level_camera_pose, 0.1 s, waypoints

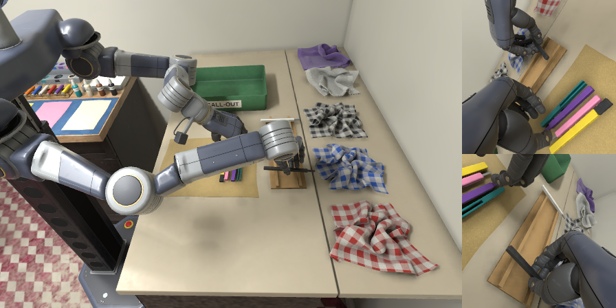R 115 586 538, 27 96 -1, 5 0 100, 4, tips 16 37 124, 21 56 126, 3 56 125, -12 51 121, -27 52 109. L -41 577 624, 5 96 27, -98 0 19, 26, tips 15 -26 124, 21 -67 125, 4 -67 125, -13 -68 121, -27 -70 109. Base. Camera 641, -5 70 72, 100 7 0
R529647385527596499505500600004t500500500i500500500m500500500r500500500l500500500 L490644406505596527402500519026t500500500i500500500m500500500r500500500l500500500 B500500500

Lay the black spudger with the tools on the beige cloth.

R529645385527596499505500600000t501513495i500491497m500496498 L494642413509596526405500532025
